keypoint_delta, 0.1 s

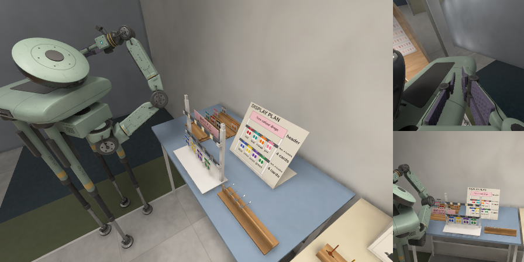R -596 185 991, -96 27 -11, -3 28 96, 14. Base. Camera 747, -4 60 80, 100 7 0

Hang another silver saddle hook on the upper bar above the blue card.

R479544554508539532522541531 B500500500
